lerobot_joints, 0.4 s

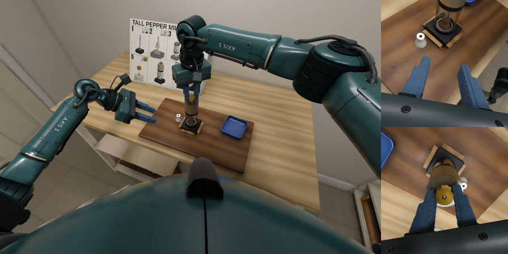R joints 87 1 -90 60 -92 89 -148, 531 28 184, -1 0 -100, -45 90 0, 24. L joints 24 38 -20 97 -96 75 -54, 486 168 129, 20 -74 -64, -97 -26 0, 40. Torso joints 442. Base. Head 4 52. Camera 104 5 563, 61 4 -79, 6 -100 0
{"right_j1.pos": 87.1, "right_j2.pos": 1.3, "right_j3.pos": -90.2, "right_j4.pos": 59.6, "right_j5.pos": -91.8, "right_j6.pos": 88.9, "right_j7.pos": -148.1, "right_grip.pos": 22, "left_j1.pos": 23.6, "left_j2.pos": 37.9, "left_j3.pos": -20.2, "left_j4.pos": 97.0, "left_j5.pos": -96.3, "left_j6.pos": 74.9, "left_j7.pos": -53.6, "left_grip.pos": 36, "t1.pos": 442.0, "forward.pos": 0.0, "left.pos": 0.0, "turn_left.pos": 0.0, "pan.pos": 3.6, "tilt.pos": 52.2}

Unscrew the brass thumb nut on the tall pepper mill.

{"right_j1.pos": 87.1, "right_j2.pos": 1.6, "right_j3.pos": -90.1, "right_j4.pos": 59.9, "right_j5.pos": -91.6, "right_j6.pos": 88.6, "right_j7.pos": -158.6, "right_grip.pos": 32, "left_j1.pos": 23.6, "left_j2.pos": 37.9, "left_j3.pos": -20.2, "left_j4.pos": 97.0, "left_j5.pos": -96.3, "left_j6.pos": 74.9, "left_j7.pos": -53.6, "left_grip.pos": 36, "t1.pos": 442.0, "forward.pos": -0.1, "left.pos": 0.3, "turn_left.pos": 0.0, "pan.pos": 3.6, "tilt.pos": 52.1}
